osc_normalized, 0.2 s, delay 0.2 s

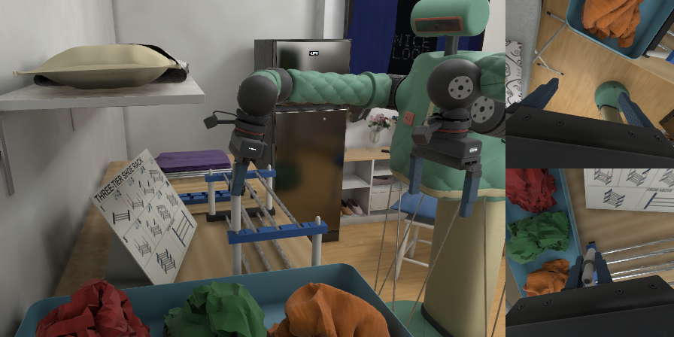R 860 315 275, 25 -2 -97, -5 -100 1, 20. L 529 562 306, 0 0 -100, 13 -99 0, 110. Base. Camera 1060 1151 590, -27 -92 -30, -96 28 -1

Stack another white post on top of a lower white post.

[-0.001, 0.001, -0.009, 0.000, 0.000, 0.000, 1.00, 0.000, 0.000, 0.000, 0.000, 0.000, 0.000, -1.00, 0.000, 0.000, 0.000]
